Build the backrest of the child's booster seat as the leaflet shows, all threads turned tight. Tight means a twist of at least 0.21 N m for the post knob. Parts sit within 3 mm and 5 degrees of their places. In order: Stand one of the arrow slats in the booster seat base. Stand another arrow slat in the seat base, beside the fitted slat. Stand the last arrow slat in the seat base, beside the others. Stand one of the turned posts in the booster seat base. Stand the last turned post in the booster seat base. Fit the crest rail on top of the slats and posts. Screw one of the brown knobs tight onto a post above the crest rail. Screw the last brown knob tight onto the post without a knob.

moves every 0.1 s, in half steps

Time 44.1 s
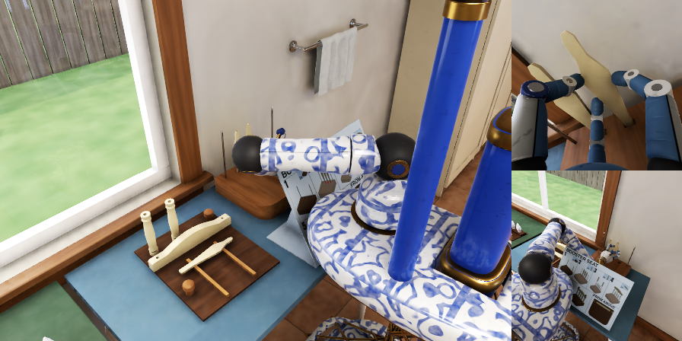C534 R491683564432500574534589531037t500474645i527514646m480512645e496634465

R500510500e500516494
R500506500e500512494
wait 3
Rt500503499i493495497m501501500
Rt500501500i499499500m501500500
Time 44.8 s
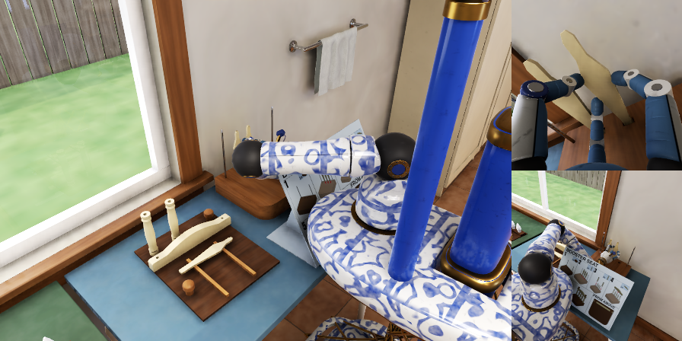C534 R491685564432500574534589531038t500473645i527514646m480512645e496636464

Rt500499500i501500500m499500500
Rt500498500i501501500m498501500
Rt500498500i501501500
Rt500497500i502501500m497502500
Rt500493501i506504500m491506501
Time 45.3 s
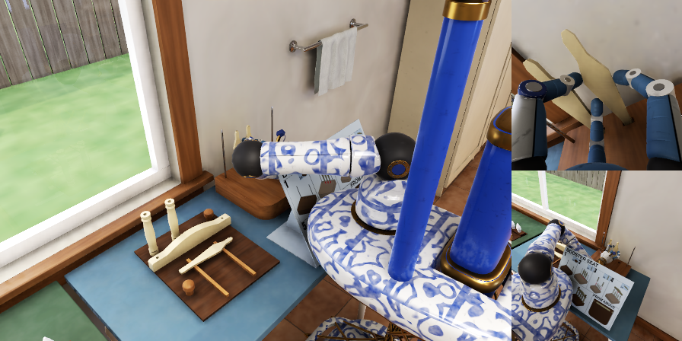C534 R491685564432500574534589531043t500470646i529516647m478513645e496636464

Rt500493501i505504500m490505501
Rt500494501i502502500m492504501
hold
Rt500498500i499500500m498501500
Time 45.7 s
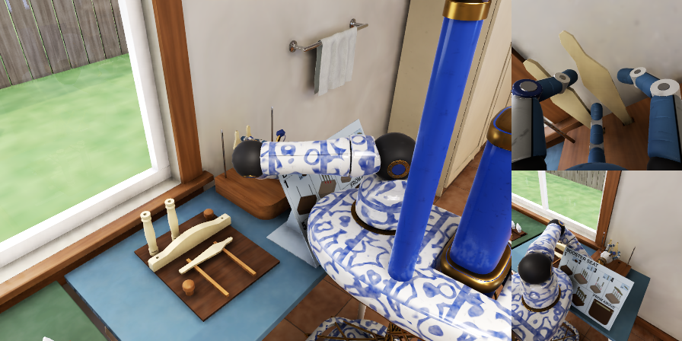C534 R491685564432500574534589531058t500463647i533519647m469518646e496636464

hold
R500500500495500496500
R500498500483500488500
R500496500475500480500
